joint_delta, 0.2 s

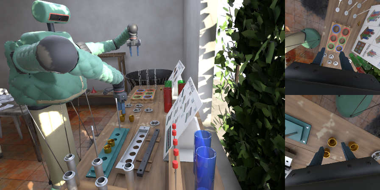R joints 98 35 -117 132 -102 69 53, 513 -56 80, 0 0 -100, -70 71 0, 56. L joints 123 88 -102 137 -74 103 -29, 465 434 372, 0 0 -100, 99 17 0, 46. Torso joints 744. Camera 946 -961 510, -28 90 -32, 96 27 -7

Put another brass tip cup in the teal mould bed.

R494499498498492497502500
